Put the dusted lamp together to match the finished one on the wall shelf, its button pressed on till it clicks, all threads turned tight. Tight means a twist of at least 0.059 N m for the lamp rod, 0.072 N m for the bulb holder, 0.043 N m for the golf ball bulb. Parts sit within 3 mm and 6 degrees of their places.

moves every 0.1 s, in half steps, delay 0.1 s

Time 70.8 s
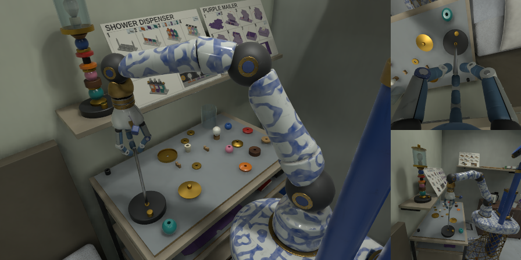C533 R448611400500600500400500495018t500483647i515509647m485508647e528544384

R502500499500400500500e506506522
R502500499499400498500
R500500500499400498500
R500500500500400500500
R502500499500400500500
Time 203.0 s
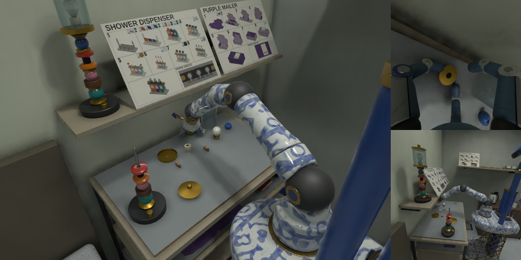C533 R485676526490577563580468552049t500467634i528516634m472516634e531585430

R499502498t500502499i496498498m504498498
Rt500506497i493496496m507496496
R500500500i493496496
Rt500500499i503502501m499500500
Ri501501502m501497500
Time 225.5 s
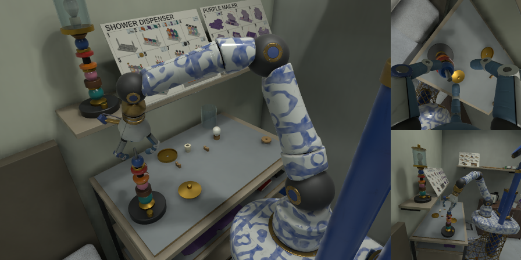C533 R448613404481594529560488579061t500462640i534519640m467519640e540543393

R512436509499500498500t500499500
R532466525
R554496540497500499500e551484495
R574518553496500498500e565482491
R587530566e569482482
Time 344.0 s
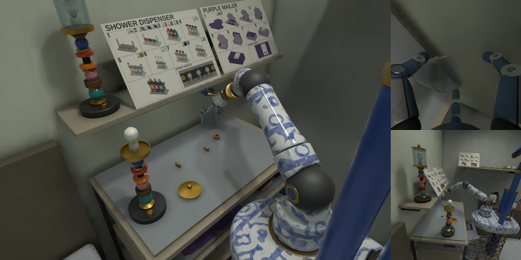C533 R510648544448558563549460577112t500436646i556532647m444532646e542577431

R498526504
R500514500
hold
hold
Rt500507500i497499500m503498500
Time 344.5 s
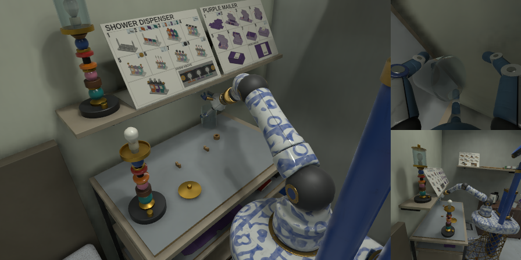C533 R509653546448557564550460577112t500436646i556532647m444532646e542581433

R500500500t500512500i492496500m508495500
Rt500513500i489494500m511493500
Rt500507500i490494500m510494500
Rt500496500i498499500m503498500
Rt500501500i496498500m507495500
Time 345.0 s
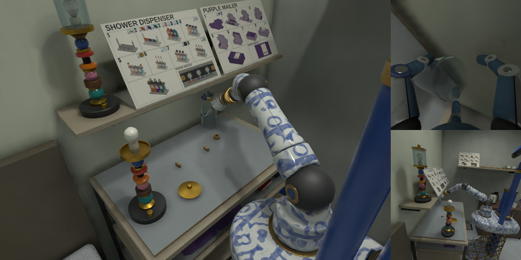C533 R509653546448557564550460577092t500445647i545526647m452528646e542581433

Rt500506500i492496500m511492500
Rt500508500m510493500
Rt500515499i489493499m514490499
Rt500516499i491495499m514489499
Rm513488499
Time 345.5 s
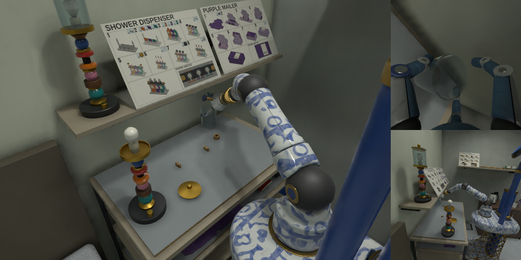C533 R509653546448557563550460577082t500445647i534520646m455529646e542581433

Rt500513499i497498499m513485498
hold
hold
Rm512483498
hold
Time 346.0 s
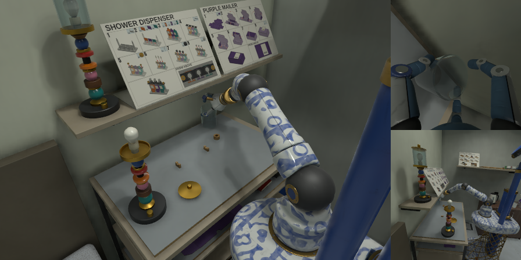C533 R509653546448557564550460577078t500446647i530517645m456529647e542581433

R501498497
hold
hold
R500498500m512483498
hold
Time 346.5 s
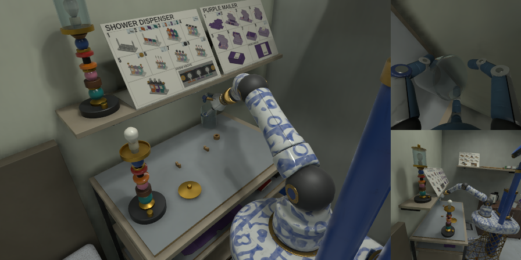C533 R509653545448557564550459577078t500446647i530517645m455528647e542581433

R501496497
R505486490500498500500
R507476477500496500500
R504472449501490502500
R498472419503482501500t501513499m511483498
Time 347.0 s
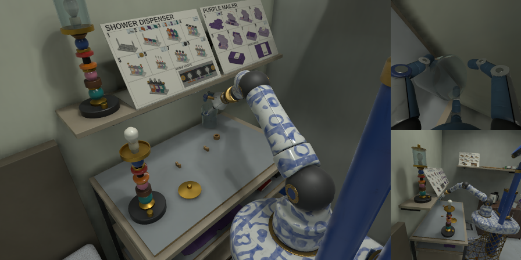C533 R510650542447557563548459578079t500446647i530517645m454528647e543577431

R493470396503476501500
R489470382501472502500
R487470379501470502500
R486468377502470503500
R483466379501468502500
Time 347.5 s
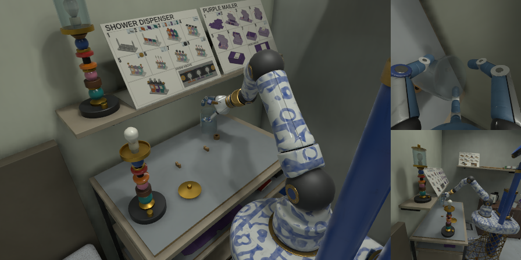C533 R507642511433554551530457585079t500446647i530517645m453527647e547558418

R480460381501466502500
R475454386499466503500
R472448388498466501500
R466438394498466501500
R462430399498466501500
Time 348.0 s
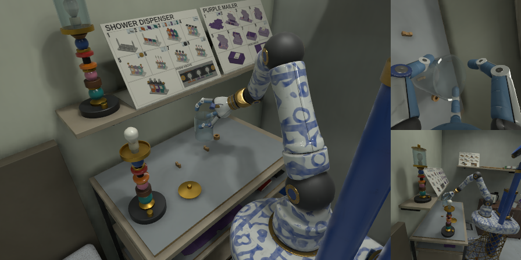C533 R500629479420552530505455589079t500446647i530517645m452526647e552544402

R460426407497466499500
R456420412496466498500
R455414418496468498500
R452412421499468498500
R453408426499468498500
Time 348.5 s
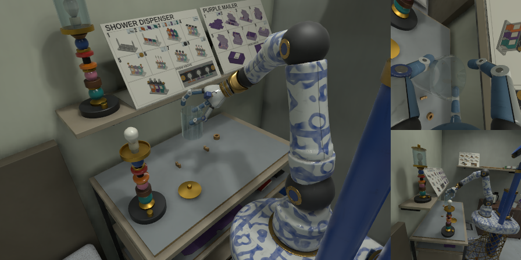C533 R488607454415553505478457588080t500446647i530517645m452526647e556535383

R452406429496470498500
R451406431496470498500
R450404432499470498500
R447404432499470498500
R447406432497468499500
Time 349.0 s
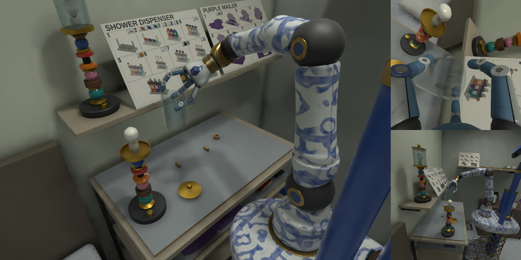C533 R474582434419555481454459579080t500446647i530517645m452526647e558533374

R445414428497468499500
R440422424499468498500
R431434418500466500500
R428452415500466500500
R433478424499472498500
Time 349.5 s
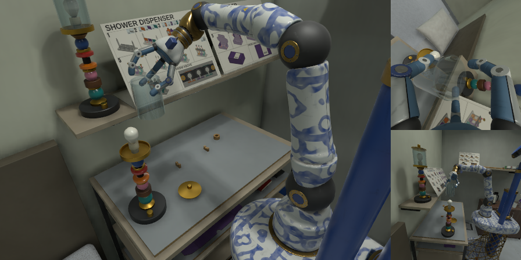C533 R457561412430557456431461561080t500446647i530517645m452526647e553534376

R443504434500478500500
R464536456499486503500
R483562480498492501500
R497578495
R500584500
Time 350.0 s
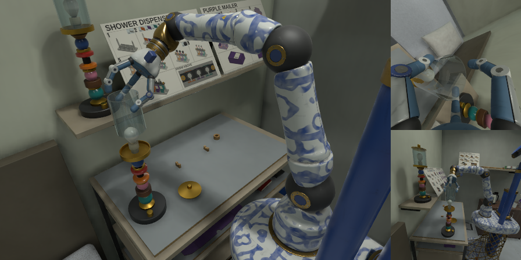C533 R446569399438557446422462549080t500446647i530517645m452526647e546536378

R503566501
R503544501
R501522502502500499500
hold
hold
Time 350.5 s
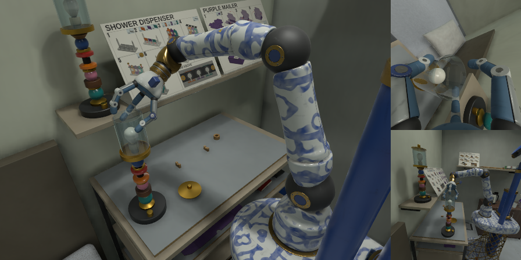C533 R446583399438557446422461549080t500446647i530517645m452526647e545536379

R502498499
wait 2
R500500500499500503500
R501502502500500504500
hold
R502500499499500503500
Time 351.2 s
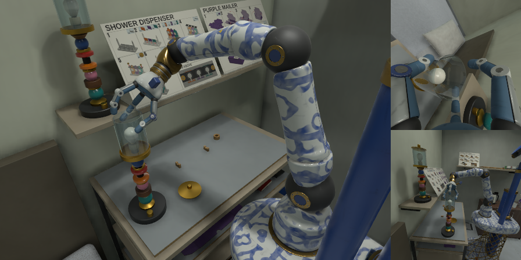C533 R447583399437556446423460549080t500446647i530517645m452526647e545536379

R502502499499500503500
R500506500
R500508500
R500508500
R501508502
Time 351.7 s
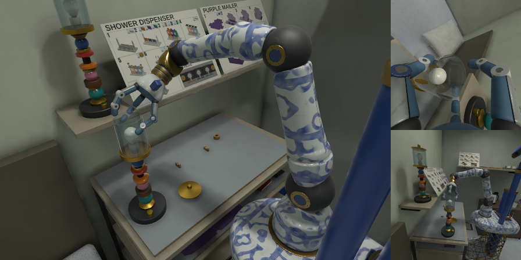C533 R447584399436555446423459549080t500446647i530517645m452526647e545536379

R503508501
R502508499
R500508500
R500508500
R500498500
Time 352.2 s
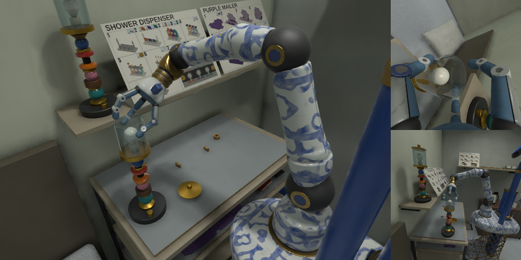C533 R447587399436555446423459549079t500446647i530517645m453527647e545536379

hold
hold
hold
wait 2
R500500500t501511500m512489499
Rt500505500m505494500
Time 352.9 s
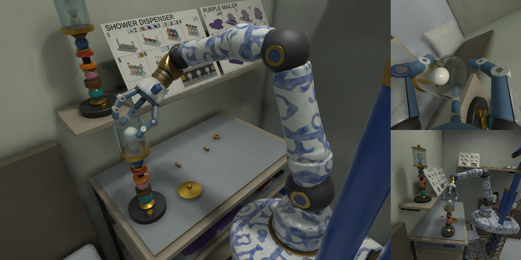C533 R447587399436555446423459549079t500446647i530517645m453527647e545536379

Rt500499500m499500500
Rt500499500i501501501
Rt500498500i502501501m498500500
Rt500498500i503502501m498500500
Rt500496500i505503501m496502500
Rt500492500i516509501m493504500
Rt500495500i518511501m495503500
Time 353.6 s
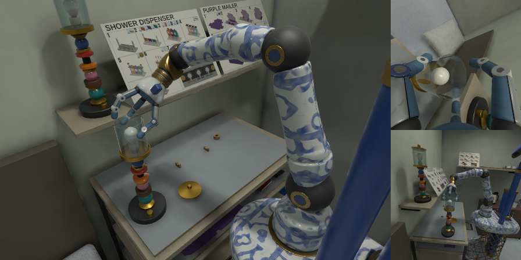C533 R447587399436555446423459549089t500441647i534520646m449529647e545536379

Rt500499500i515509500m498501500
Rm501499500
Ri504502499
Rt500501500
hold
hold
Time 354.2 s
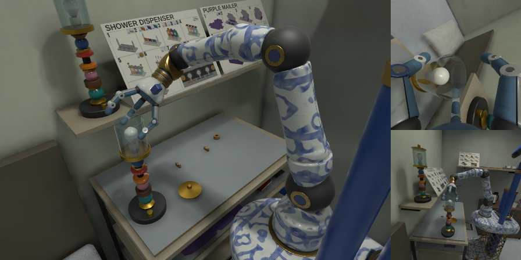C533 R447587399436555446423459549107t500438647i552530647m446531647e545536379

R505486504
R510468508
R516446511
R522434517501502502500
R528446527504506502500
